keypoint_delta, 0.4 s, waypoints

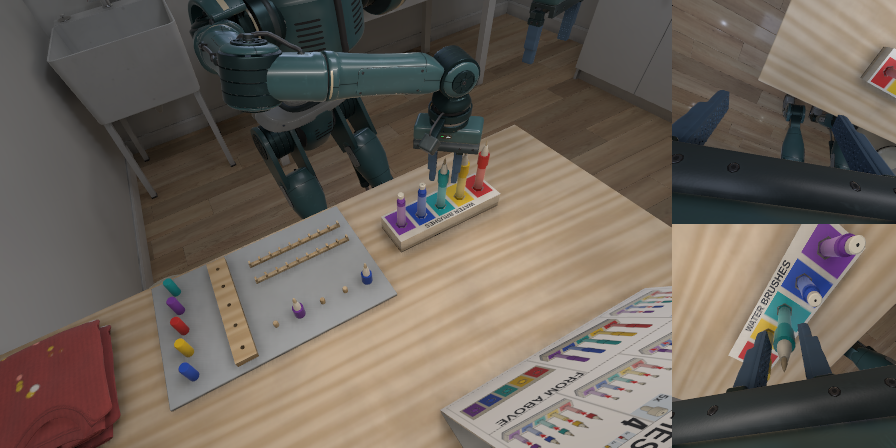R 138 515 547, 0 100 0, -95 0 32, 30. L 374 396 767, 0 100 0, -78 0 -62, 110. Base. Camera 640, -11 75 65, 99 14 0

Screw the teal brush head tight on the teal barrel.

R500500500482501537518501463 L500500500 B500500500
